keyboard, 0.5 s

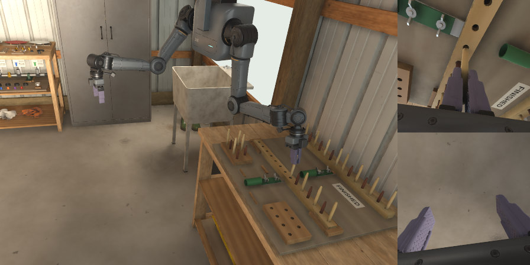R -510 699 1507, 0 100 0, 54 0 -84, 94. L 503 730 1057, 13 97 -22, 87 0 49, 11. Base. Camera 870, 4 50 86, 100 -9 0

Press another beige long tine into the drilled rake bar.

L> d1 f6 s2 x11
